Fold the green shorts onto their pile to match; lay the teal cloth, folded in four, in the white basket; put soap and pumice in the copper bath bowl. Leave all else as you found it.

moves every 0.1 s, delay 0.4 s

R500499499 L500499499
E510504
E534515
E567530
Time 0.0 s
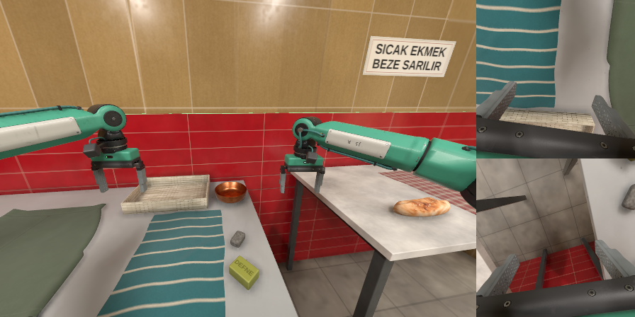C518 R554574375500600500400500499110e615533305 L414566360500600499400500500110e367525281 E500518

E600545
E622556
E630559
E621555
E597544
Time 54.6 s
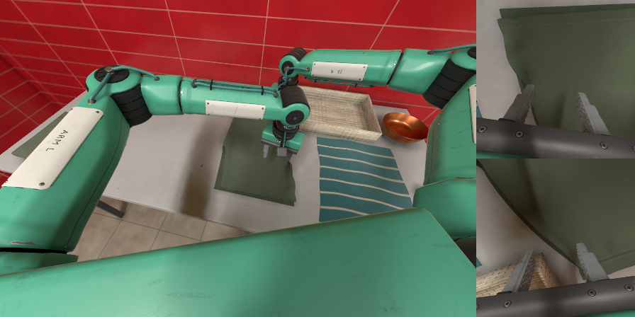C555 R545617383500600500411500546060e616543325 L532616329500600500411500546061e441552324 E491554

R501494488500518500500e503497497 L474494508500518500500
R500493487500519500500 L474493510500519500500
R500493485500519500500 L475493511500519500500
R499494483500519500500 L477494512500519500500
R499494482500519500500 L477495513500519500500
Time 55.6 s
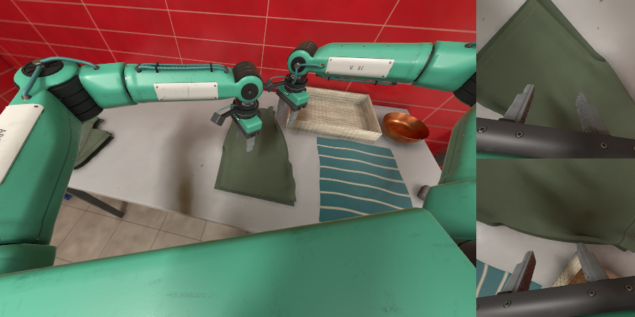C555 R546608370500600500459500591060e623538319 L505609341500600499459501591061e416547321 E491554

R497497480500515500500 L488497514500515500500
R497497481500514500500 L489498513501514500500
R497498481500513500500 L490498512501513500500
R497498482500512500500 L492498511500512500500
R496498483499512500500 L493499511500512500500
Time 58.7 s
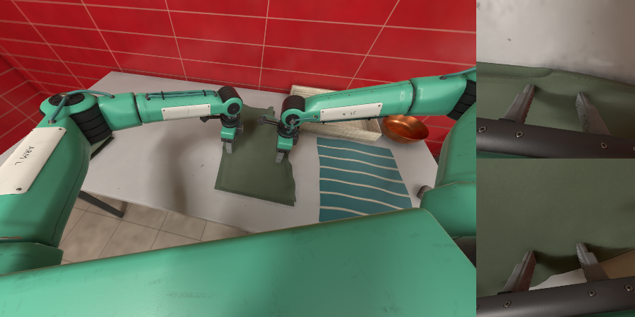C555 R542634347500600500520500598060e626547319 L495634358500600500521500598061e411563320 E491554

R500502499 L499502499
R500502499 L499503499
R499502499 L499503499
R499502499
R500502499 L499502499
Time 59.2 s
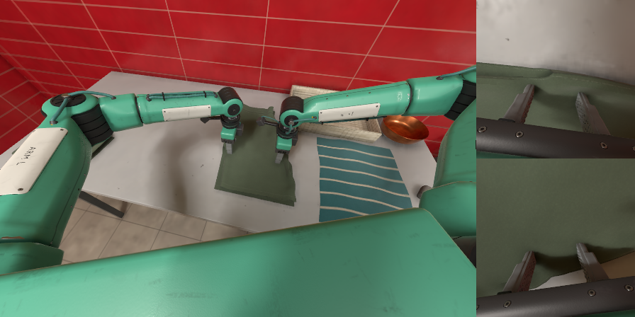C555 R542636347500600500520500598060e625548319 L495636358500600500521500598061e412564320 E491554

hold
L499503499
hold
R500503499 L499502499
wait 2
R499502499500500500490 L499502499500500500490
R499502499500500500490 L499502499500500500490
R500502499500500500490 L499503499500500500490
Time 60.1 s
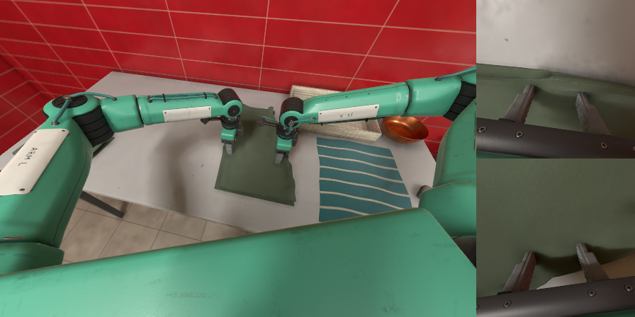C555 R542636347500600500520500598060e625548320 L495637358500600500521500598061e412565320 E491554

R500502499500500500490 L499502499
R500502499500500500490
hold
hold
hold
R500503499500500500490 L499502499500500500490
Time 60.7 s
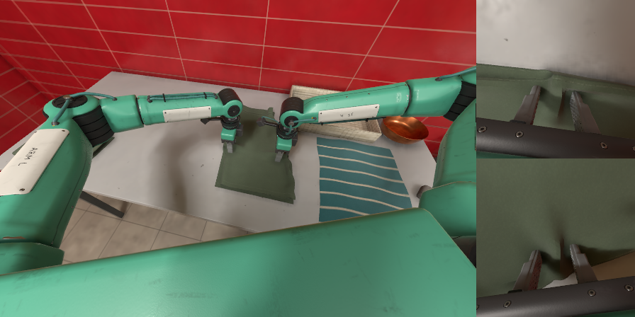C555 R542636347500600500520500598041e625548320 L495637358500600500521500598043e412565320 E491554

R500502499500500500490 L499502499500500500490
R500502498500500499493 L499503499500500500490
L499503499500500500490
hold
L499502499
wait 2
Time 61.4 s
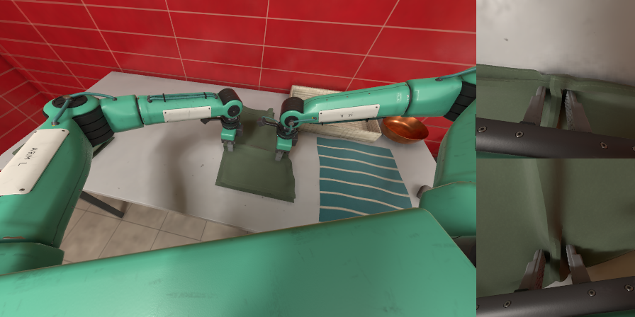C555 R542636347500600500520500598031e625548320 L495637358500600500521500598029e412565320 E491554

R500503499500501500490 L499502498500500500490
R500503499500501500490 L499502499500500500490
R500502498500500500490 L499503499500500500492
R500502498500500500491 L499502498500500500492
R500503498499500500492 L499502498500500500494
R500503499499500500494 L499503499500500500494
R500502499500500500495 L499502499499500500494
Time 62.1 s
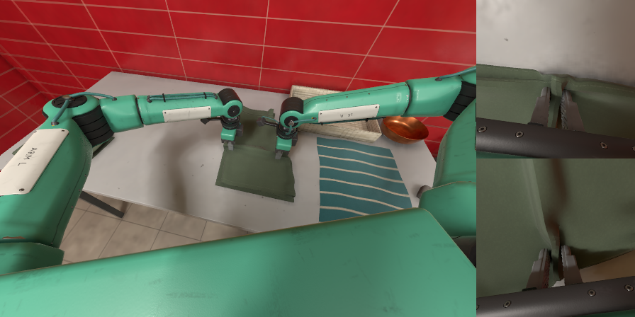C555 R542636347500600501521499598018e625548320 L495636358500600500521500598016e412565320 E491554

R500502498500500499495
R500503498 L499503499
hold
hold
hold
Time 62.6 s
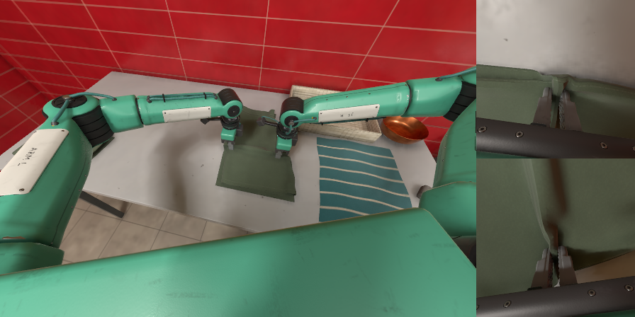C555 R542636347500600501521500598009e625548319 L495636358500600500521500598012e412565320 E491554

R500495498 L499495498
R500488498 L499488498
R500483499 L499482499
R499480499 L499479499
R499479499500500500500 L499478499
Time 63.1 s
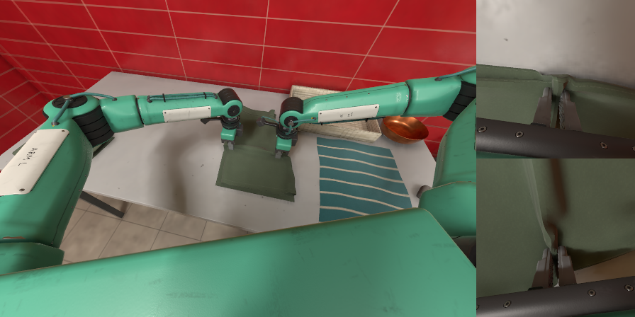C555 R542636347500600501520499598009e625548320 L495636358500600500521500598012e412565320 E491554

R499479499 L499478498
R500477499 L500478499
R500476498 L500476499
R499475499 L499474499500500501500e501485501
R499474499499500500500e499495499 L499473498e501484500
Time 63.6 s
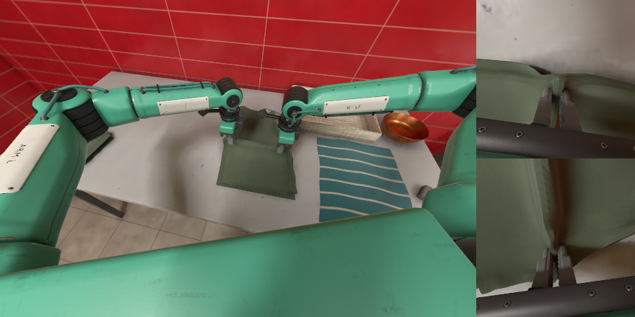C555 R542627347500600500520500598008e626545318 L495627358500600500521500598012e411561320 E491554

R499472499e500487497 L499472499e500485501
R500470499e501484496 L499471499e500486500
R499469499e501485496 L499469499e500485500
R499469499 L499468498
R499468499 L499467498
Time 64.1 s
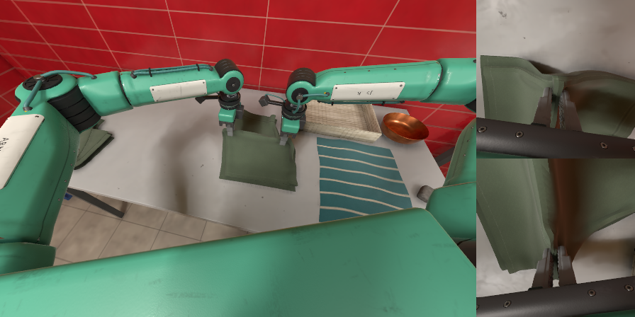C555 R542614347500600499520501598008e628541316 L495614358499600500521500598012e410553320 E491554

R499467499 L499467498
R500467498 L499467498
R499467499 L500467498
R499467499e498486497 L499467499e503482498
R499468499e498486497 L499468499
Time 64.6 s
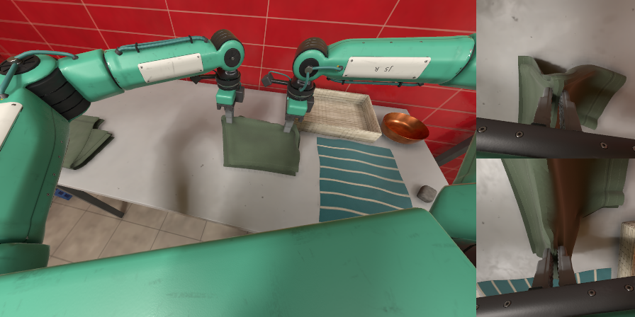C555 R542597347500600499520501598008e629533313 L494597358499600500521500598011e410545319 E491554

R499468498e499488497 L499468498
R499469499e497490499 L499470498
R499471499e497490499 L499471498
R499473499e498490498 L499472498
R499474499e497491499 L499474497
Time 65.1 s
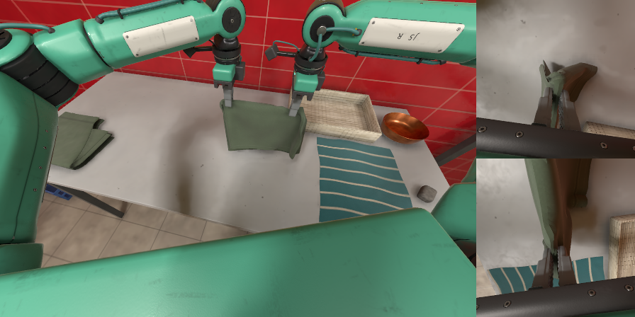C555 R542580347500600499520501598008e629526311 L495580358499600500521500598011e411536318 E491554

R499474499e497491499 L499475498
R499476498e497492499 L499477498
R499478499e497492499 L499478498
R499479499 L499479498
R499479499 L499480498e503484495
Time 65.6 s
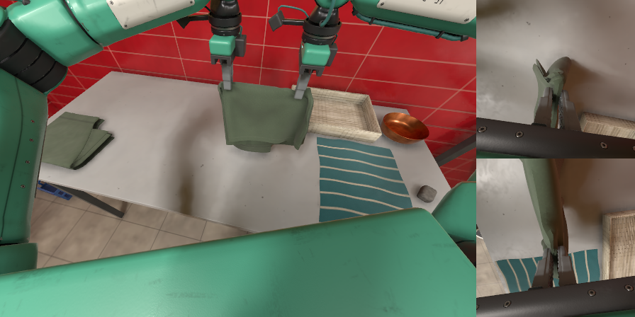C555 R542566347500600499520501598008e627521309 L495566357499600500521500598011e413528317 E491554

R499480498 L499481498e503479493
R500483498 L499482497e503483494
R500489499 L499488497
R499495499
hold
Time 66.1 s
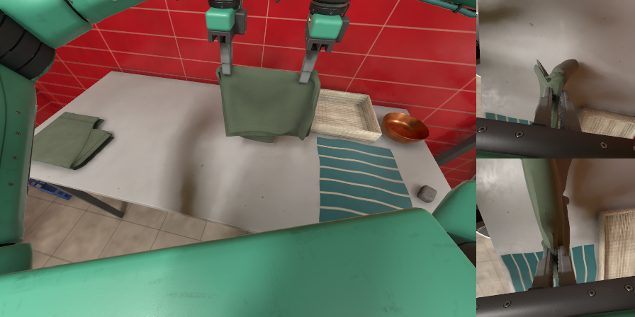C555 R542555347500600499520501598008e626516308 L495555357499600500521500598011e415522315 E491554

hold
hold
hold
hold
hold
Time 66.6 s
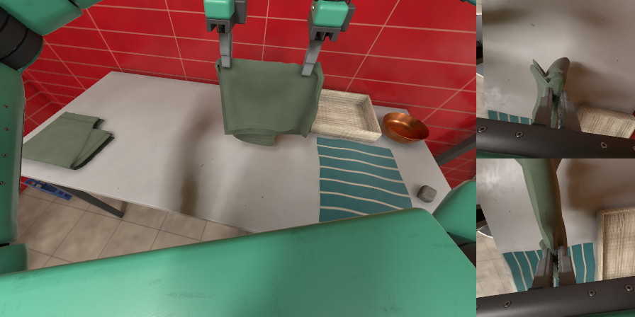C555 R542551347500600499520501598008e625515308 L494551357499600500521500598011e415517313 E491554

hold
hold
hold
hold
hold
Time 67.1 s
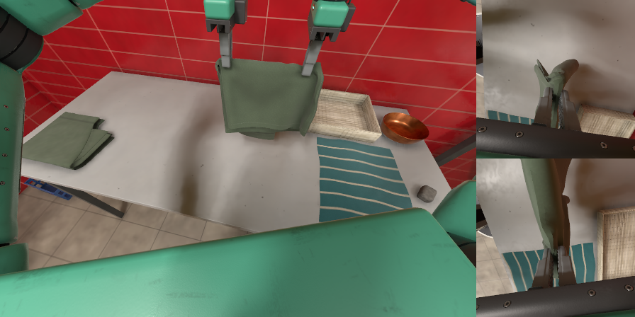C555 R542551347500600499520501598008e625515308 L495551357499600500521500598011e415517313 E491554

hold
hold
hold
hold
hold
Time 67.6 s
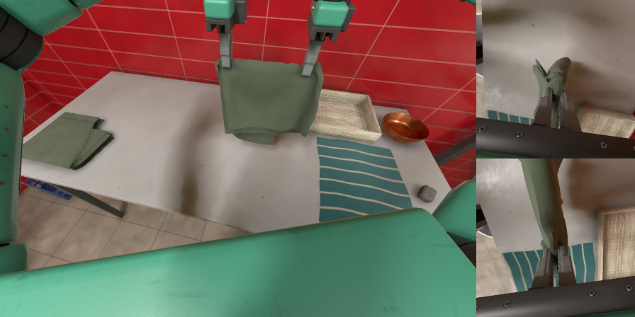C555 R542551347500600499520501598008e625515308 L494551357499600500521500598011e415517313 E491554

hold
hold
hold
hold
hold
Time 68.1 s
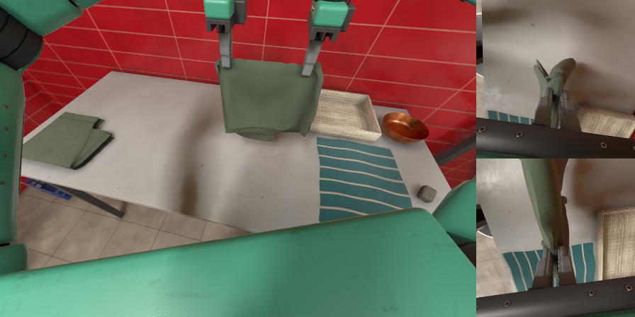C555 R542551347500600499520501598008e625515308 L494551357499600500521500598011e415517313 E491554

hold
hold
hold
hold
hold
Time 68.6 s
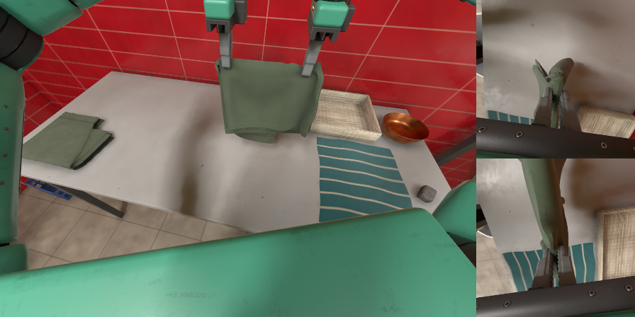C555 R542551347500600499520501598008e625515308 L494551357499600500521500598011e415517313 E491554

B500503499
B499508498
B498513496
L496498498 B497519495
B497525494
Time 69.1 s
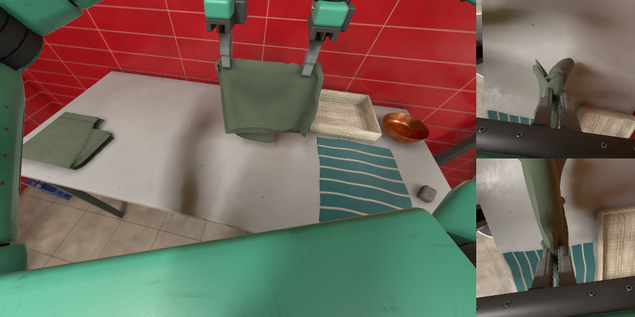C555 R542551347500600499520501598008e625515308 L494551357499600500521500598011e415517313 E491554

B497530492
B496535491
B495540490
B495545488
B495550487
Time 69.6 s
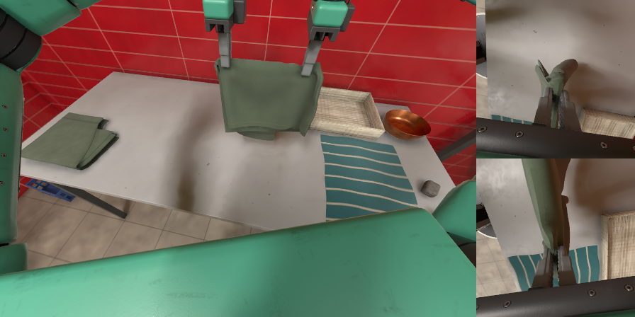C555 R542551347500600499520501598008e626514309 L494551357499600500520500598011e416517313 E491554

B494554486
B493558485
B493561484
B493564483
B493567483
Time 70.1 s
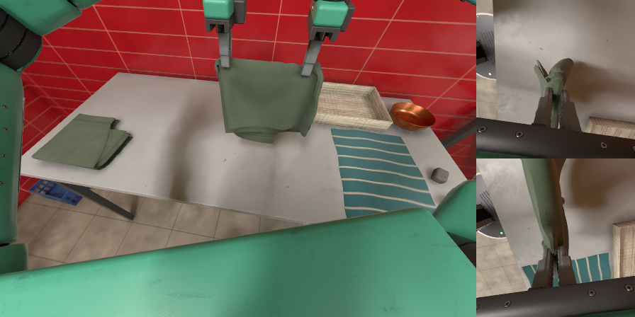C555 R542551347500600499520501598008e627514310 L494551357499600500521500598011e417517314 E491554

B493570482
B492572482
B492573481
B492574481
B492575481
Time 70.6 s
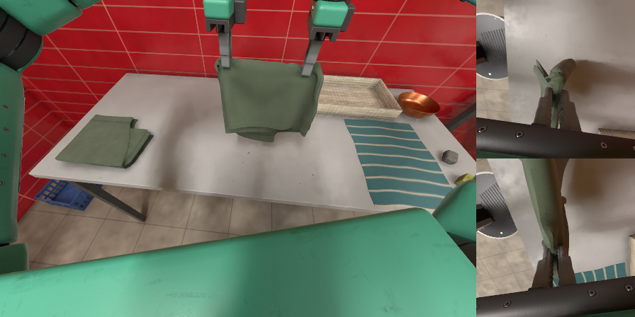C555 R542551347500600499520501598008e628514310 L494551357499600500521500598011e418517314 E491554

B492575481
B492575480
B492574481
B492573481
B492572481
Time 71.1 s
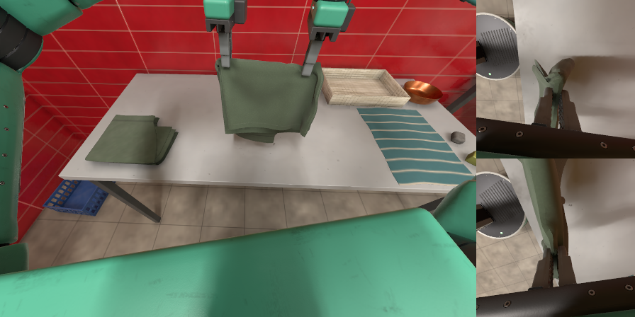C555 R542551347500600499520501598008e628515310 L494551357499600500521500598011e418517314 E491554

B493570482
B493567483
B493564483
B493562484
B494558485
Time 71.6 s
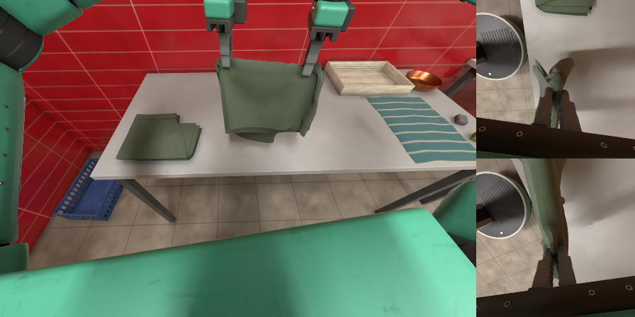C555 R542551347500600499520501598008e628515310 L494551357499600500521500598011e418517314 E491554

B494554486
B494550487
B495545489
B495540490
B496536491
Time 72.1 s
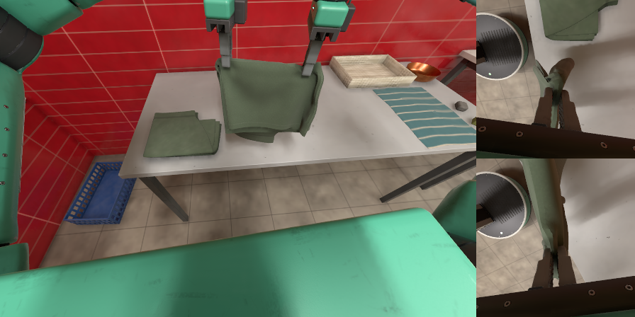C555 R542551347500600499520501598008e628515310 L494551357499600500521500598011e418517314 E491554

B496531492
B497525493
B498519495
B499514496
B499508498
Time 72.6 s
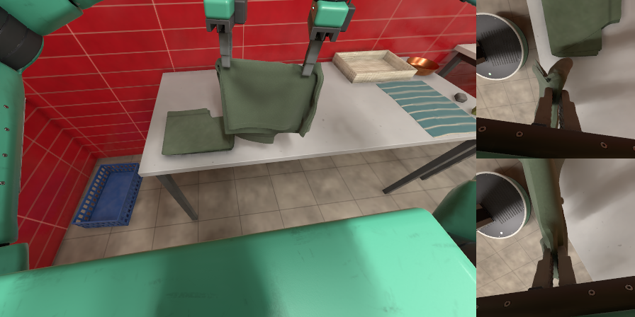C555 R542551347500600499520501598008e627515309 L494551357499600500521500598011e417517314 E491554

hold
hold
hold
hold
hold
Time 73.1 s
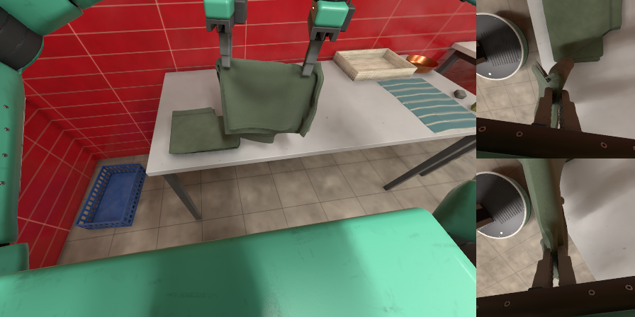C555 R542551347500600499520501598008e626515308 L495551357499600500521500598011e416517313 E491554

hold
hold
hold
hold
hold
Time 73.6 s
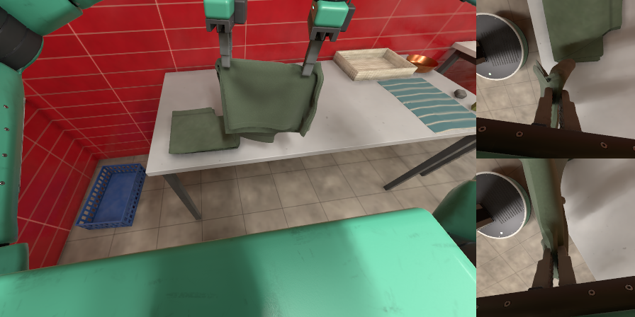C555 R542551347500600499520501598008e625515308 L494551357499600500521500598011e415517313 E491554

hold
R498499499 L498499499
R494499504501499500500 L494500503501499500500
R490500510 L490500507
R487500513502499500500 L487500510502498500500
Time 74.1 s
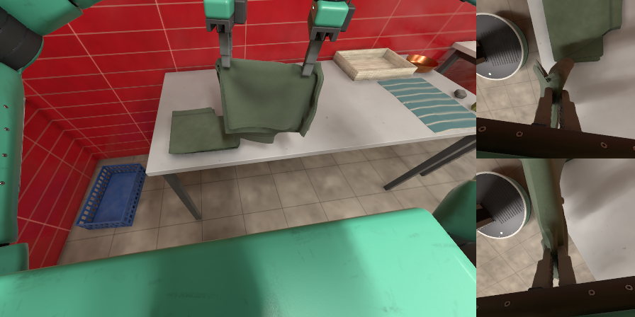C555 R542551347500600499520501598008e625515308 L494551357499600500521500598011e415517313 E491554

R487500514502498500500 L486500510502498500500
R487500514502498500500 L486500510502498500500
R487500514502498499500 L486500510502498500500
R485500515503498499500 L485500511502498500500
R484500516503498500500 L484500512502497500500
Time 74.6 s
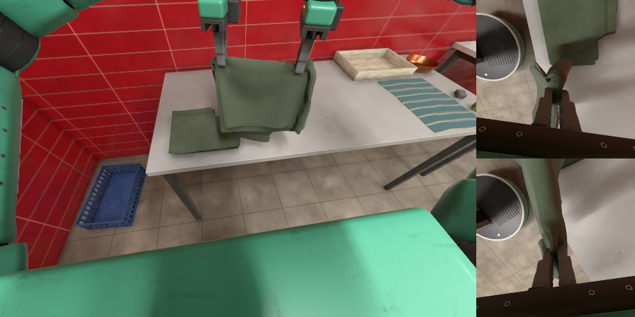C555 R538552351500600501518499598008e622514311 L491552361499600502518498598011e413517313 E491554

R484500517503497500500 L483500513503497500500
R483500518502497500500e482497510 L483500514503497500500
R482500519503498500500 L482500514503497500500
R482500520503498500500 L481500514503498500500e494500498
R481501521503497500500 L480500516503497500500
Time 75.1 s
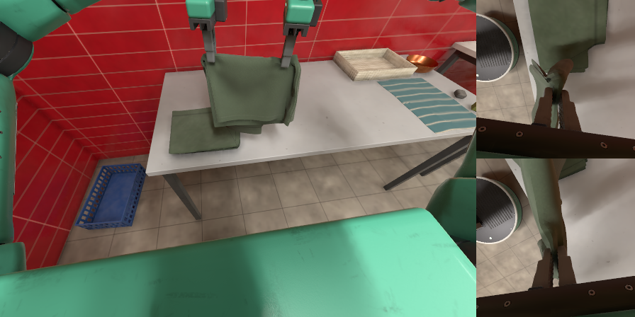C555 R531553361500600505514495599008e614513316 L483553367499600505514495599011e410519313 E491554

R480501521503497500500 L480500517503497500500
R480501522504497500500 L480501517503497500500
R479500523504496500500 L479501517503497500500
R479500524504496500500 L478501517503496500500
R478501524504497500500 L478501518503496500500
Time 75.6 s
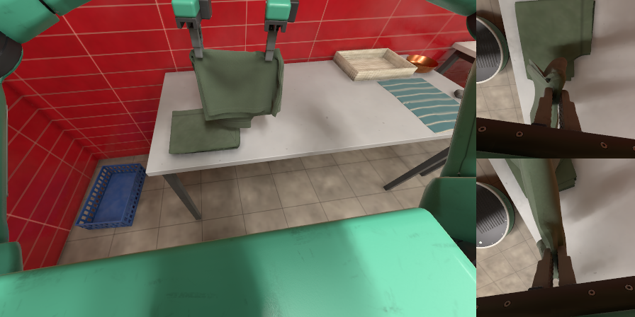C555 R522554372500600509509491599008e604512322 L474554376499600510509490599011e406519311 E491554

R479501524504497500500 L478501518503497500500
R479501524503496499500 L478500518504497500500e498502500
R479500524503496500500 L478500518504496500500e499501500
R479500523504497500500 L479500517503496500500e501501501
R480500523504497500500 L480500516503497500500e501504502
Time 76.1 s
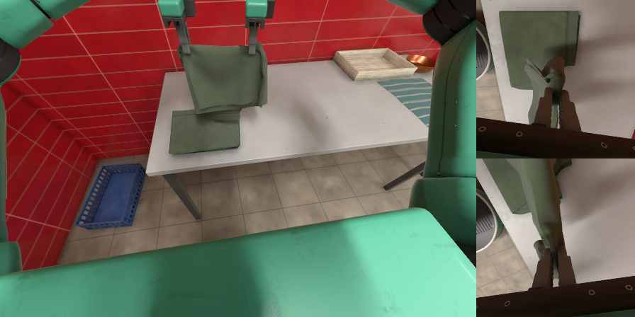C555 R510555385499599515503486599008e591513328 L463555386499599514503486599011e403522311 E491554

R481501522504497500500 L480500516503497500500e502504503
R482501521504497500500 L480501516503497500500
R482500520504497500500 L482500515503497500500
R483500519503497500500 L483500514503497500500
R484500519503497500500 L483500514503497500500
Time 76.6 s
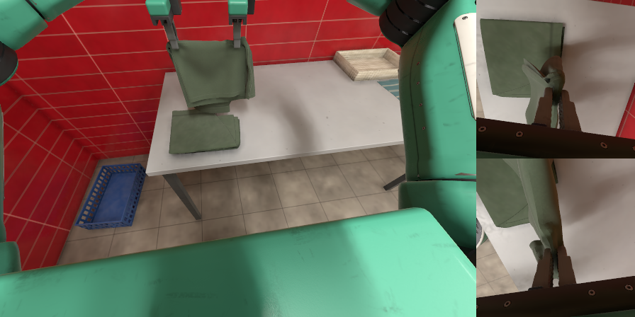C555 R499556399498598519496481598008e576515332 L452556396498598520497480598011e401522310 E491554

R485500518503497500500 L484500513503497500500
R485500516503498500500 L486500512
R487500515503498500500 L487500511502498501500
R488500514503498499500 L487500511502498501500
R489500514502498499500 L488499510503498500500
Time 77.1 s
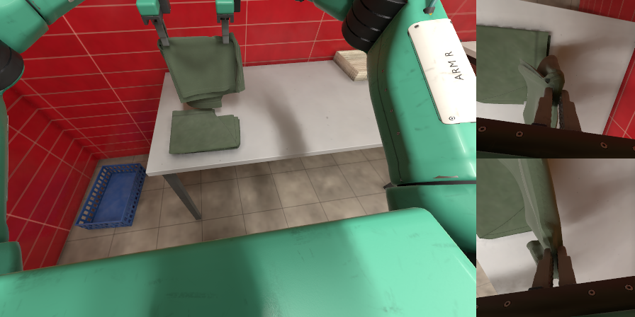C555 R490557410497597524491476597008e562518334 L442557405497597524491476597011e401524311 E491554

R488500513502498500500 L488499509503498500500
R488500512503498500500 L488499509502498500500
R490499511503498500500 L490500508501498500500
R495499506 L495499504
L498499500
